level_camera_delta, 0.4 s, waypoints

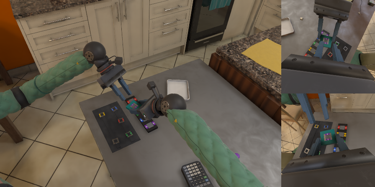R -23 694 589, -62 60 50, 63 0 78, 49. L -69 648 614, 56 72 -42, -63 3 -78, 29. Camera 1600, -1 72 69, 100 1 0

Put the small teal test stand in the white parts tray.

R559510551500523500494 L467468525
